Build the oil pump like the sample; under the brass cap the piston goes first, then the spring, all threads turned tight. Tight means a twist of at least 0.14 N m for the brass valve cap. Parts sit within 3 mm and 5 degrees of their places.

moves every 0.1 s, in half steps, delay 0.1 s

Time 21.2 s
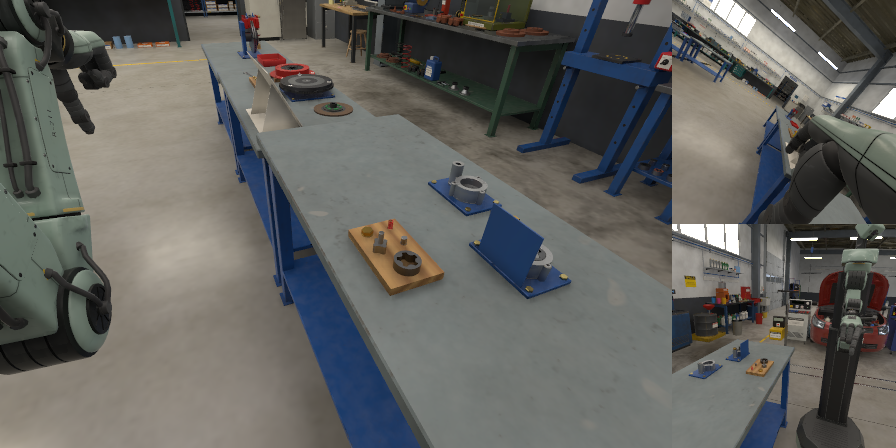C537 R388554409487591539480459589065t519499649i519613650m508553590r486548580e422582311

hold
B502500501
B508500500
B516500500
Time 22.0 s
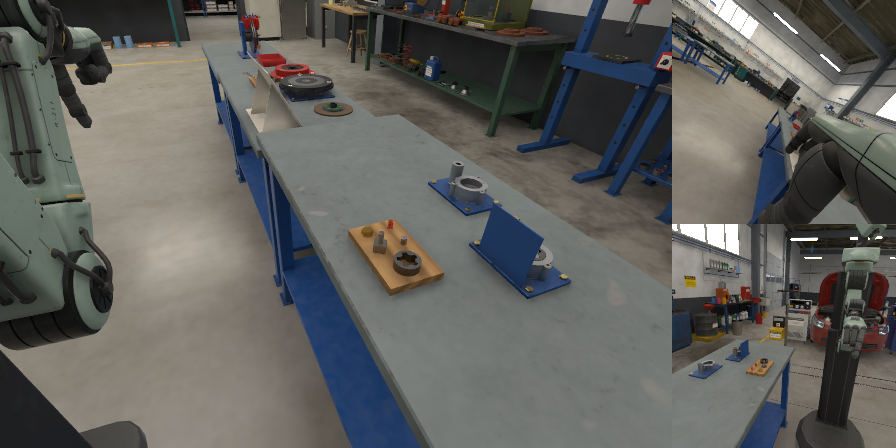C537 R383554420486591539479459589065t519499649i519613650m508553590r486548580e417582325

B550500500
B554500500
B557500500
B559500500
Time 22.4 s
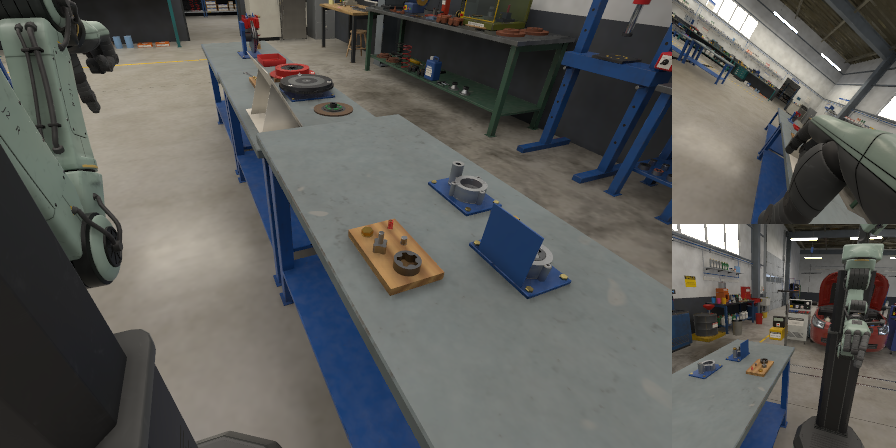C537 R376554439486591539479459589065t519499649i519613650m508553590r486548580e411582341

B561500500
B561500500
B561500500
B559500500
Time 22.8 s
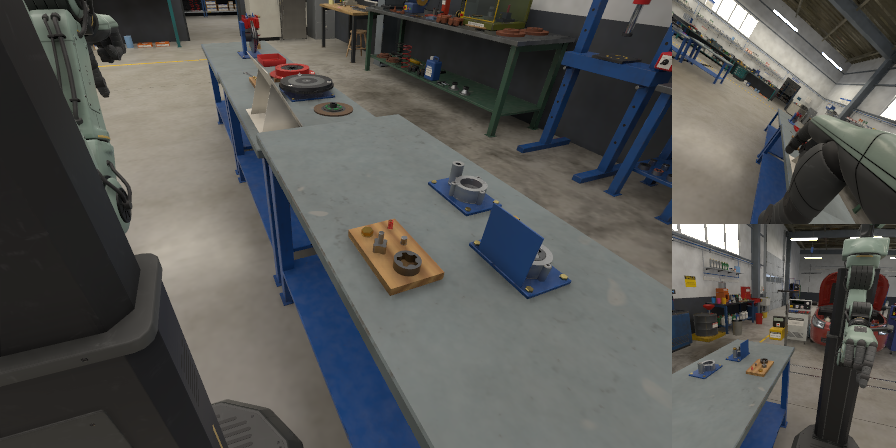C537 R366554468486591538479459589065t519499649i519613650m508553590r486548580e400582373

B556500500
B552500500
B547500500
B541500500
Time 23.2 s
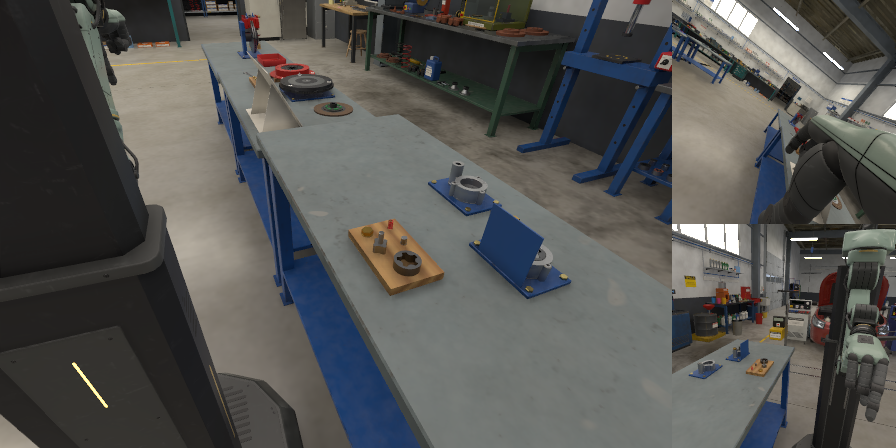C537 R358555491486591538479460589065t519499649i519613650m508553590r486548580e393582395

B535500500
B529500500
B522500500
B514500500
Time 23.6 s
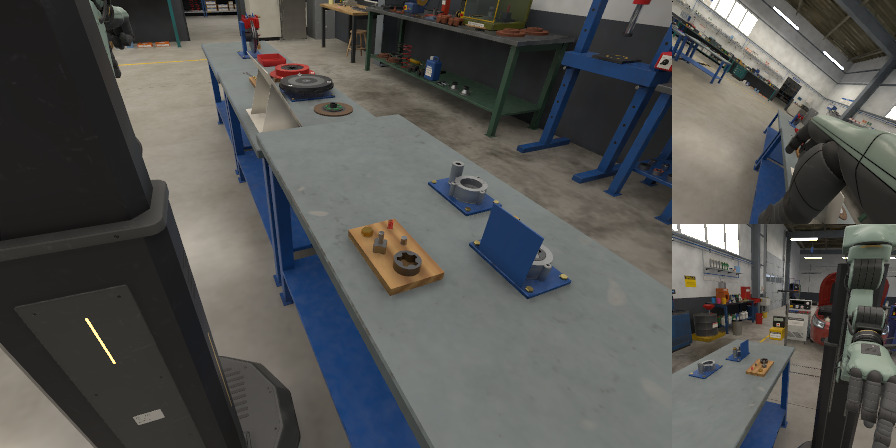C537 R353555505486591538478460589065t519499649i519613650m508553590r486548580e388582408

hold
B501500498
B500500494
B501500488
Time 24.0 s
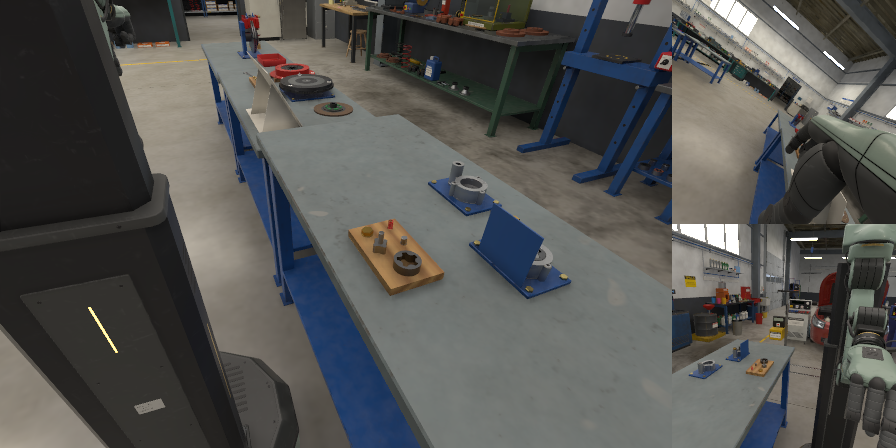C537 R353555507486591538479460589065t519499649i519613650m508553590r486548580e388582409

B502500483
B503500479
R503500501 B504500474
B505500469
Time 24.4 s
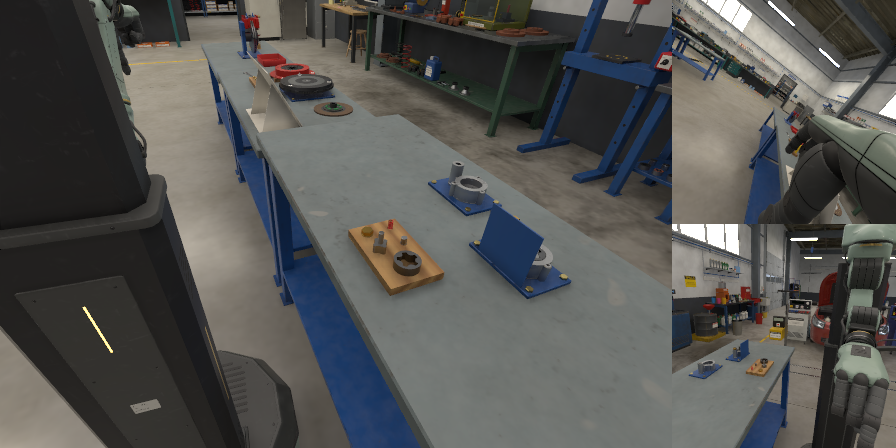C537 R360555511489591539484460590065t519499649i519613650m508553590r486548580e390582411

B505500465
B505500462
B506500457
B507500453
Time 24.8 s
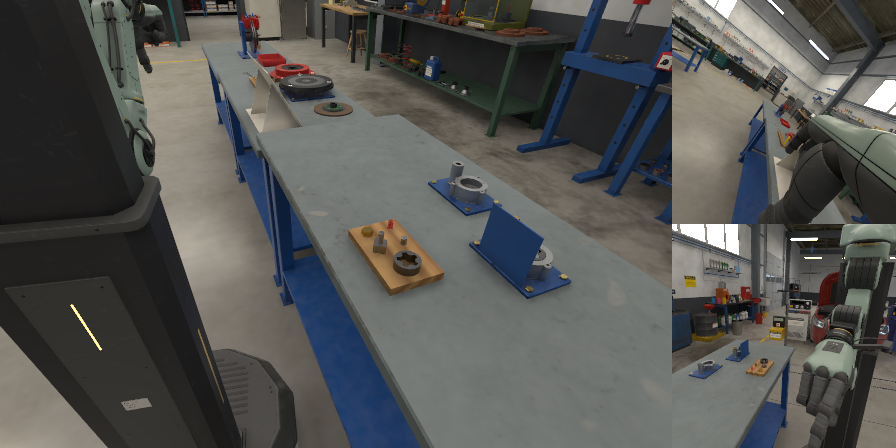C537 R375554516493591540494459591065t519499649i519613650m508553590r486548580e394582414

B507500450
B507500447
B508500443
B509500441
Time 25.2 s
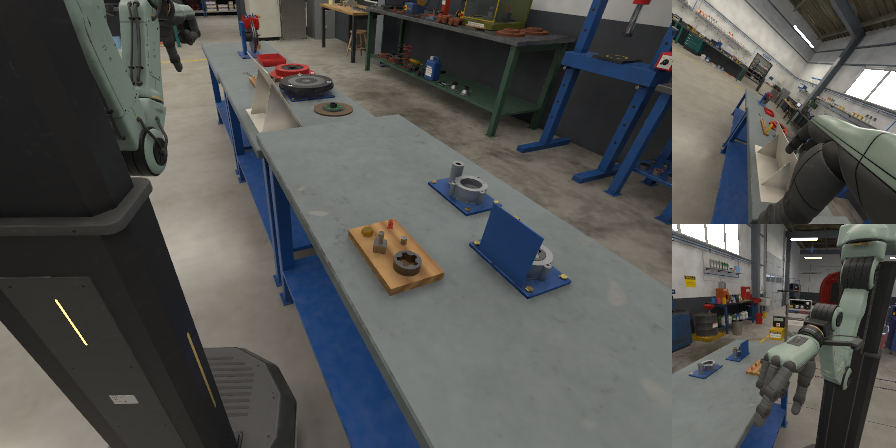C537 R398554521500591541509459591065t519499649i519613650m508553590r486548580e400582418

B509500438
R501500501 B509499436
B509499434
B510499433
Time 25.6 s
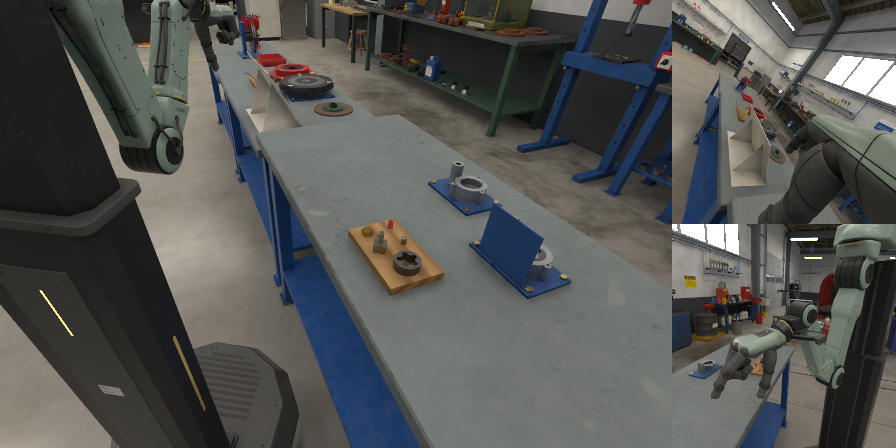C537 R426554523507591540526459588065t519499649i519613650m508553590r486548580e408582421

R501500498 B510499432
B510499432
B510499431
B510499431
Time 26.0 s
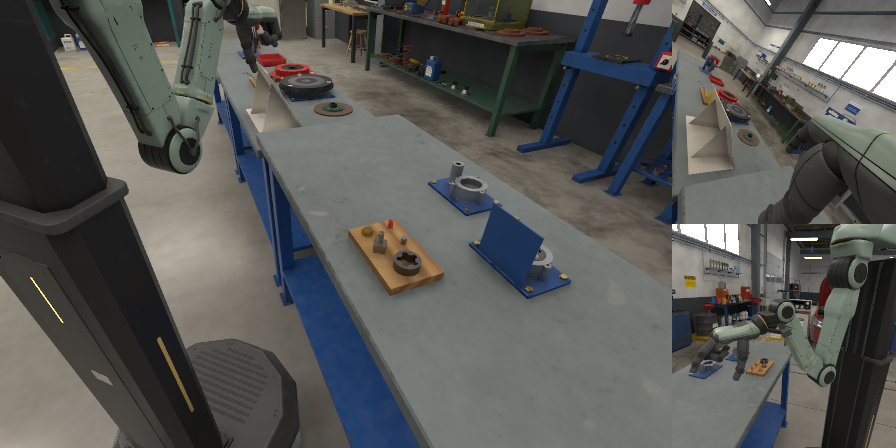C537 R456554518516591538544460580065t519499649i519613650m508553590r486548580e417582423

B510499431
B510499432
B509499433
B509499434
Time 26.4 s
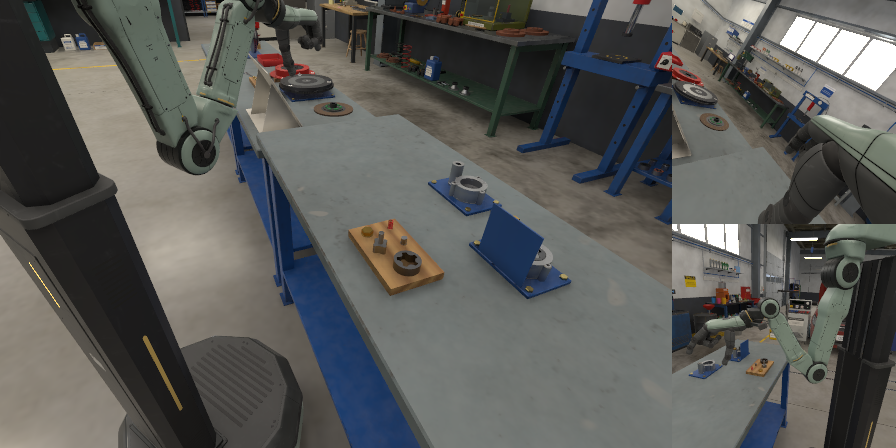C537 R485554507523591533560460569065t519499649i519613650m508553590r486548580e426582422

B509499436
B509499438
B509499440
B508499442
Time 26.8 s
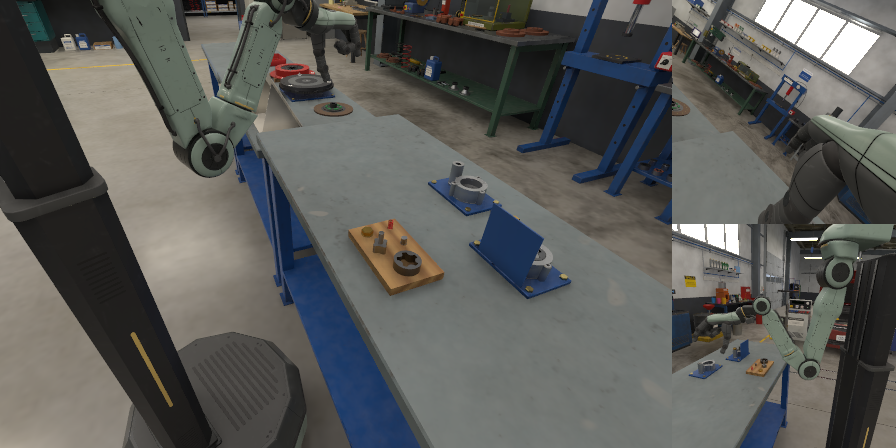C537 R508554492529591528573460556065t519499649i519613650m508553590r486548580e434582420

B508499445
B507499448
B507499452
B506499456
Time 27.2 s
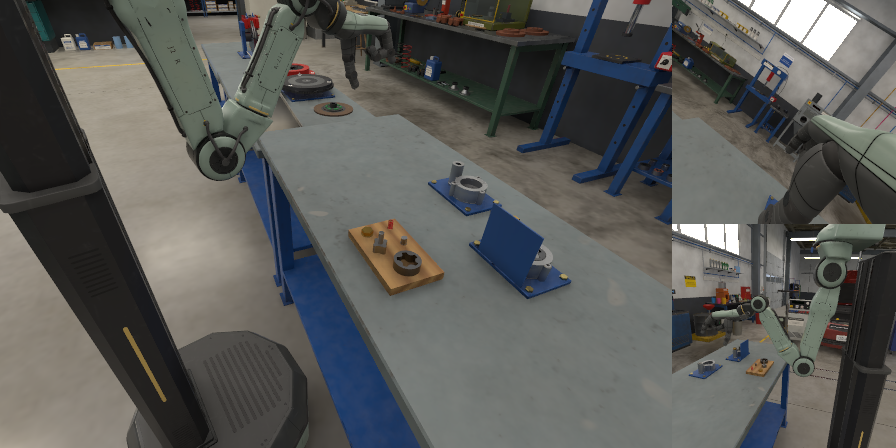C537 R526554475534591523581460543065t519499649i519613650m508553590r486548580e440582417

R498500502 B506500460
B505500463
B504500467
B504500472
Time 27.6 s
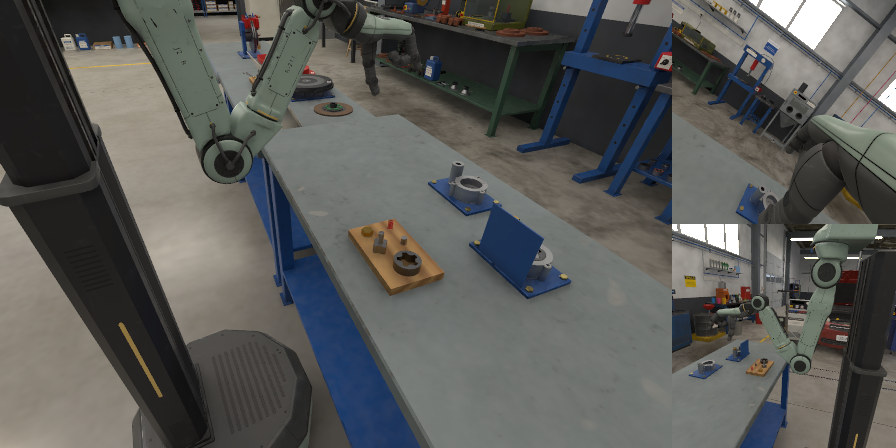C537 R537554462536591518586460532065t519499649i519613650m508553590r486548580e444582415

B503500476
B503500481
B502500486
R499498502 B501500491
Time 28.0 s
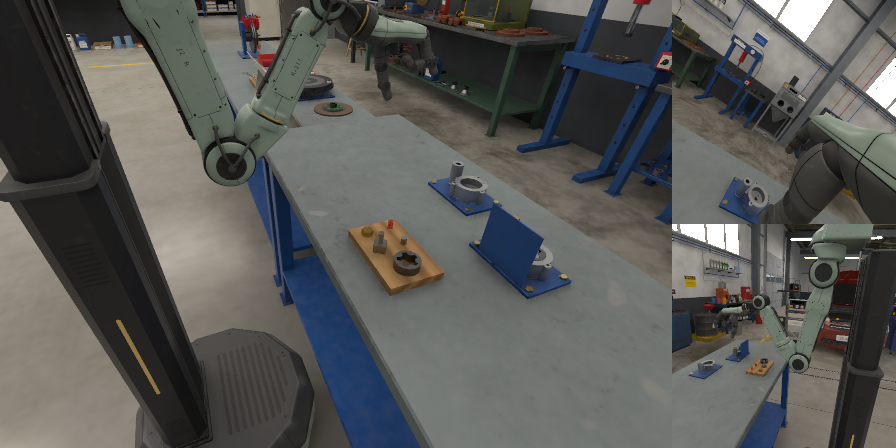C537 R542554454538591516588459526065t519499649i519613650m508553590r486548580e446582413

B500500495
hold
hold
hold
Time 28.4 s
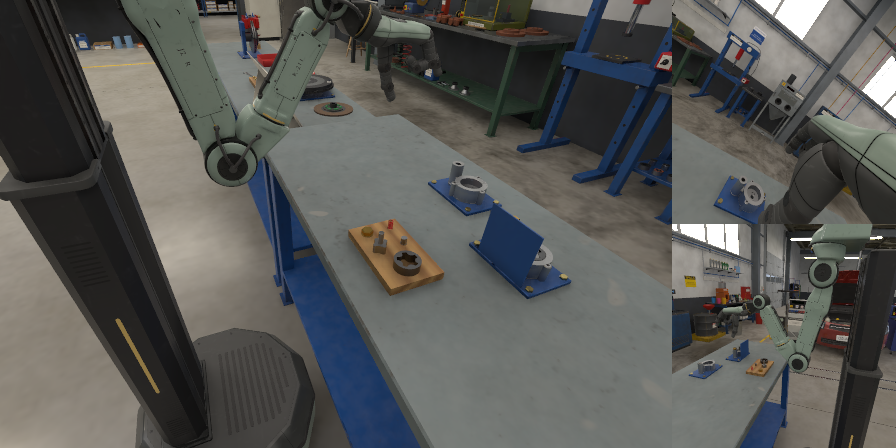C537 R543554452538591515588459525065t519499649i519613650m508553590r486548580e447582413

hold
E490499
E467498
E435496
E403494
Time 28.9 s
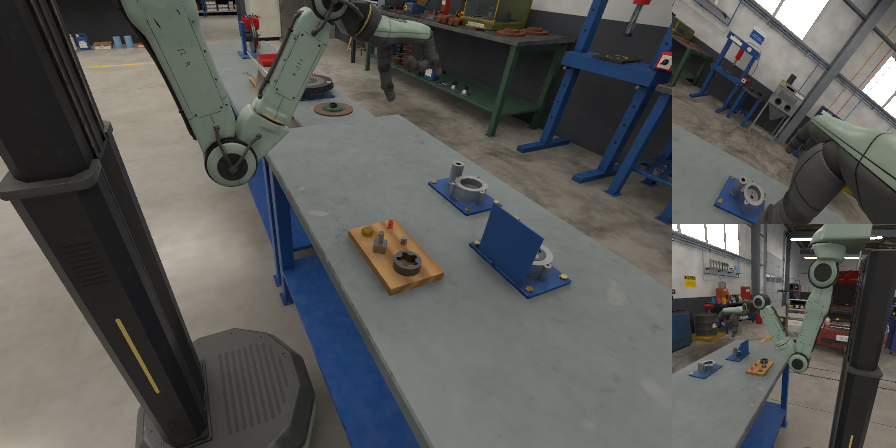C537 R543554452538591515588459525065t519499649i519613650m508553590r486548580e447582413

E376492
E359491
E354491
E361492
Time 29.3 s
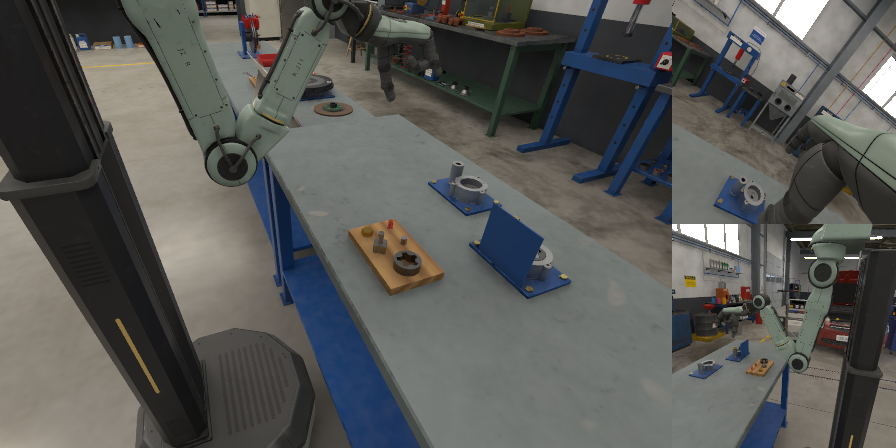C537 R543554452538591515588459525065t519499649i519613650m508553590r486548580e447582413

E379493
E407494
E442496
hold
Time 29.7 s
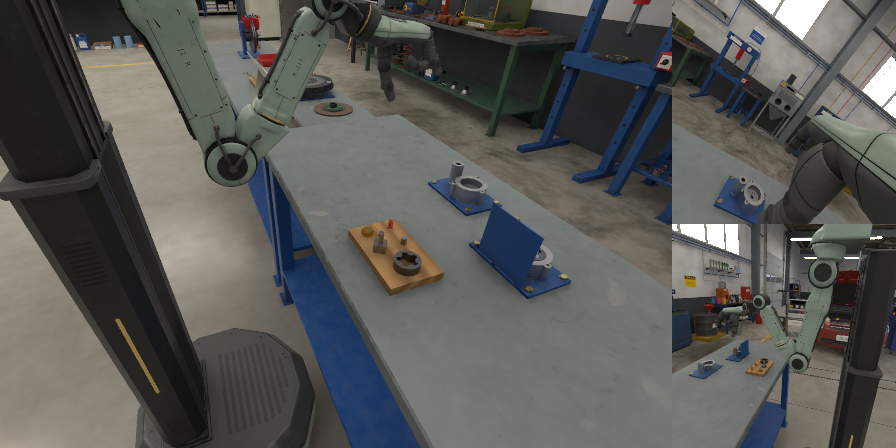C537 R543554452538591515588459525065t519499649i519613650m508553590r486548580e447582413

hold
hold
hold
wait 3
R500508500e500508500
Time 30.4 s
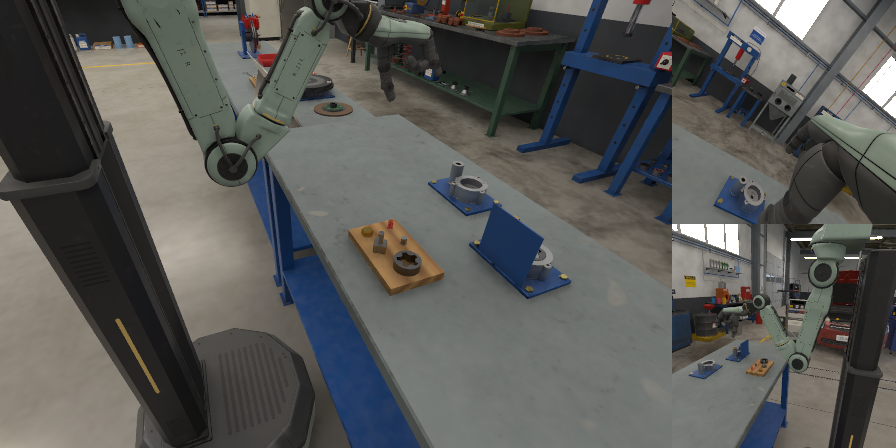C537 R543554452538591515588459525065t519499649i519613650m508553590r486548580e447582413

R500522500e500524500
R500536500e500536500
R500538500e502540500
R500530500e502532500
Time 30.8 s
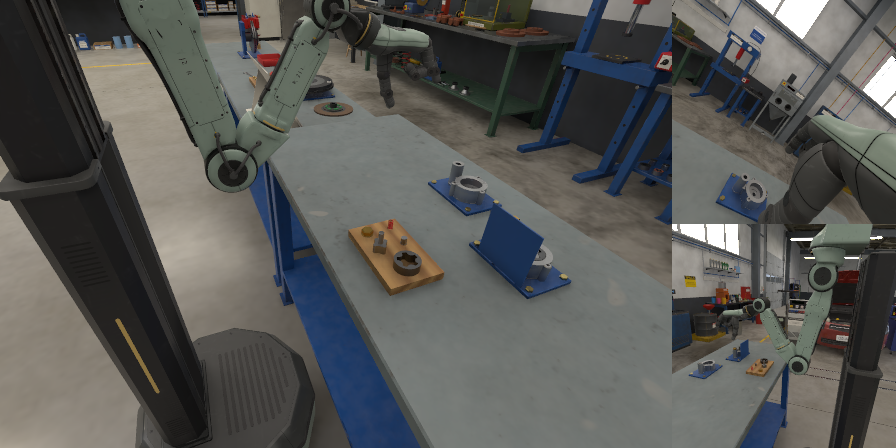C537 R543560452538591515588459525065t519499649i519613650m508553590r486548580e446589413

R500514500e502516500
R500502500
hold
hold
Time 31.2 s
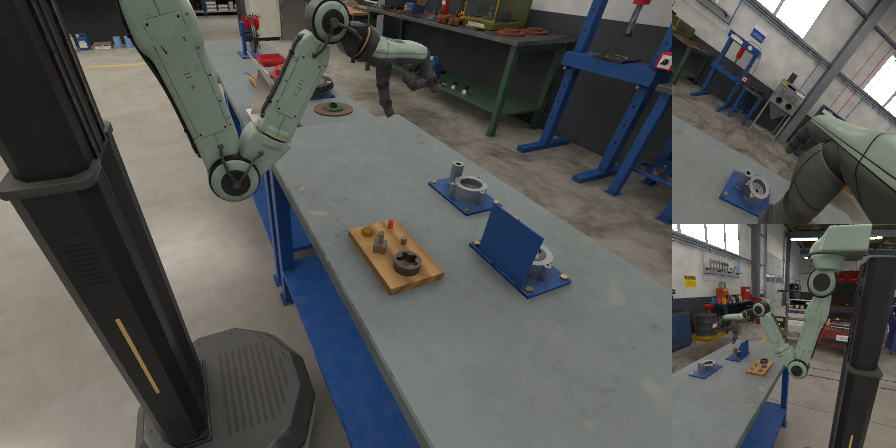C537 R543563452538591515588459525065t519499649i519613650m508553590r486548580e447591413

hold
R499508484500502500500t500499500i500501500
R496514466498504500500
R493522445498508500500t500499500
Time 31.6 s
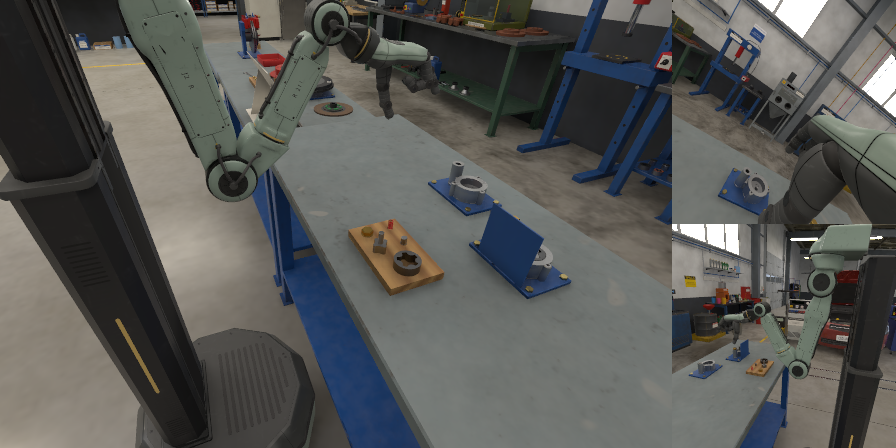C537 R542564449538591514588460524066t519498649i519614650m508553590r486548580e444592411

R492528429498510502500
R491534417496514502500
R490536411496518502500
R490536409496518502500
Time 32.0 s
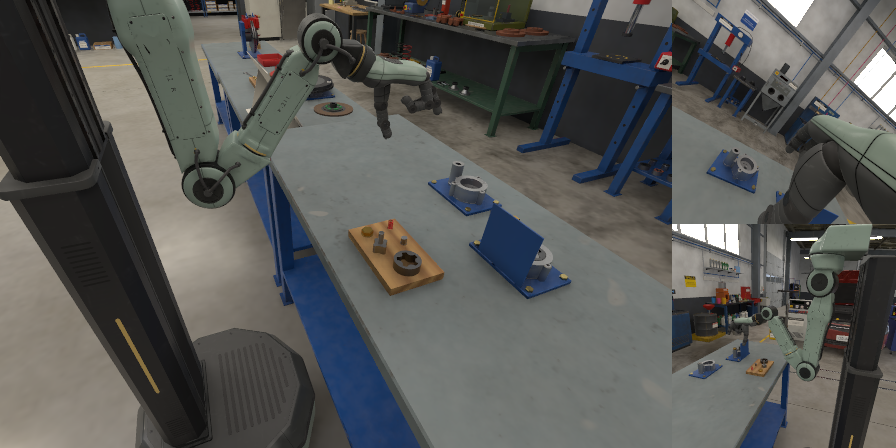C537 R540572431538592509591461516067t519498649i519614650m508553590r486548580e433593407

R492538409496520504500
R492538409498522508500
R494538409497522512500
R496540412497520518500
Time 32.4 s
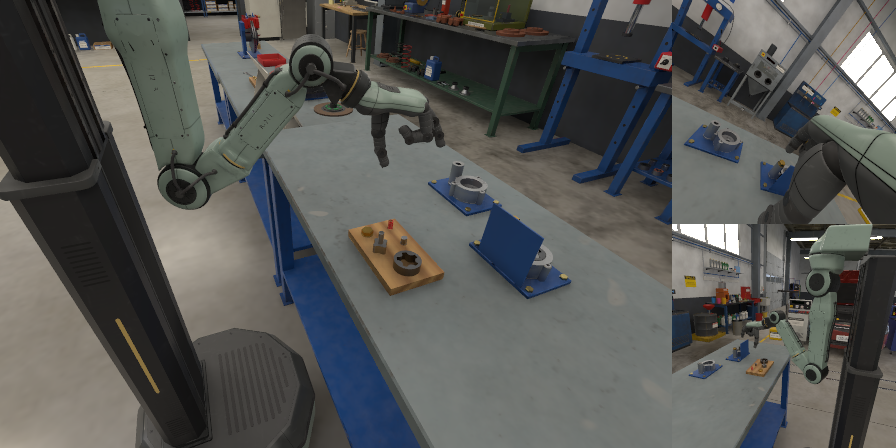C537 R538580410534594502594466502067t519498649i519614650m508553590r486548580e426593407

R497540414496520526500
R497540414498518530500
R499542416500516532500
R499546422502514530500
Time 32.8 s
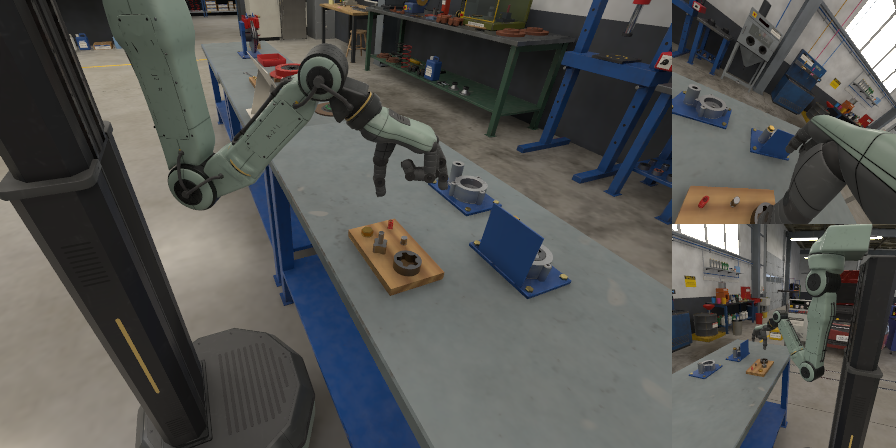C537 R537590391513599499599487489067t519498649i519614650m508553590r486548580e435593405

R498548430502512524500
R497548446501508516500
R496546462499504508500
R497538482
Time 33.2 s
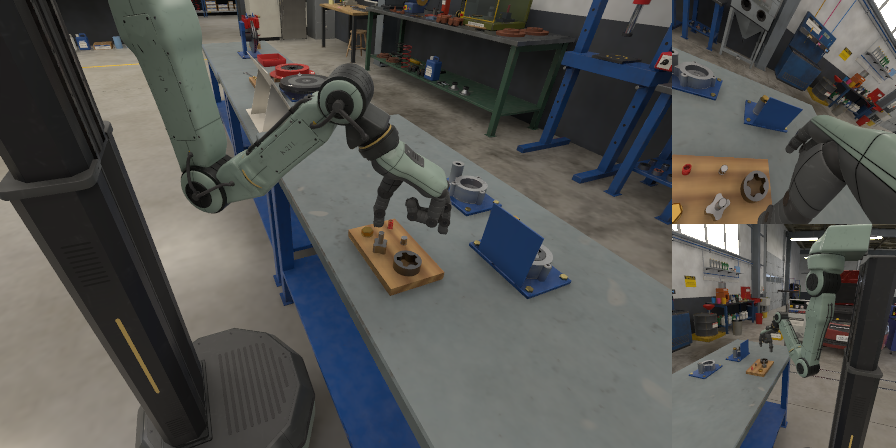C537 R535600378500600501599500483067t519498649i519614650m508553590r486548580e439592403

R498530496498502500500
R500516500
hold
hold
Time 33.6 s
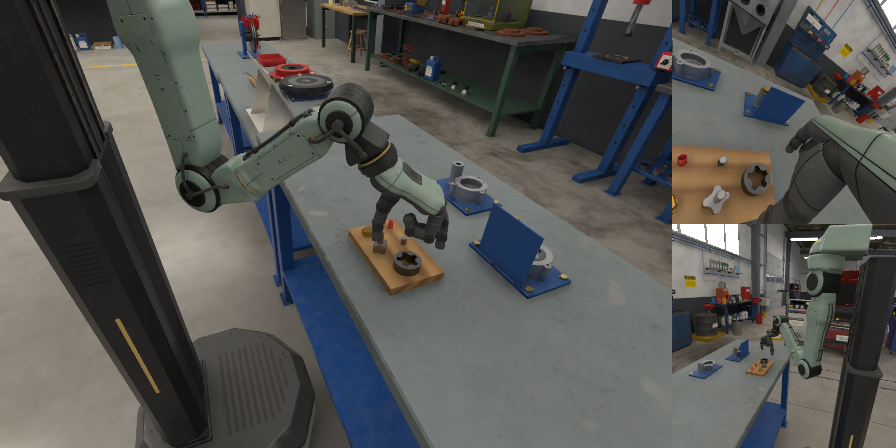C537 R535605378500600500598500482067t519498649i519614650m508553590r486548580e437592404

R502512504t500501500i500498500
R505526508t500505500i500495500
R507538512t500508500i500492500
R509546515t500510500i500490500
